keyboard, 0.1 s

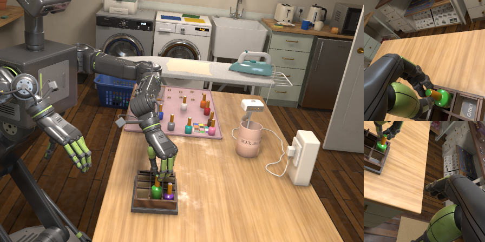R -249 569 930, 1 100 0, 97 0 -24, 96, tips 15 -12 123, 21 106 124, 4 106 125, -13 107 122, -28 104 102. L 0 664 1047, 4 100 -4, -71 6 70, 7, tips 15 -35 125, 24 -59 126, 6 -54 124, -10 -42 58, -21 -41 53. Base. Camera 1626, 4 41 91, 99 -11 0

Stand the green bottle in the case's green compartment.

L> f7 s1 x7
